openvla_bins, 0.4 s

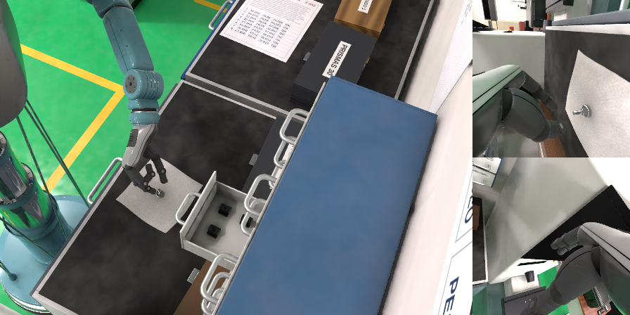R -467 -56 609, -5 52 86, 34 81 -47, 96, tips 15 -12 123, 21 106 124, 4 106 125. L -179 59 1098, 49 77 41, 60 -63 49, 10, tips 15 -29 124, 15 -65 126, 7 -44 72. Camera 1035, 5 -52 -86

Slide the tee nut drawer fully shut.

128 128 128 128 128 128 255 128 128 128 128 128 128 128 128 128 140 122 61 122 138 104 27 128 128 128 128 128 128 128 128 129
